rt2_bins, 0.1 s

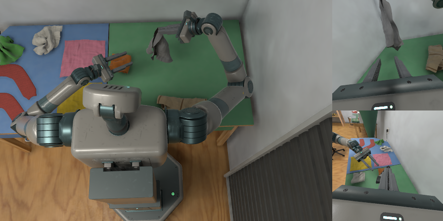R 565 -150 1252, 32 75 -57, 92 -39 0, 2. L 540 29 1054, 52 -80 -29, -85 -47 -22, 50. Base. Camera -215 -135 2357, 34 -2 -94, -3 -100 1

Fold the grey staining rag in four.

0 130 128 128 128 128 121 255 129 123 130 125 124 137 155 128 128 128
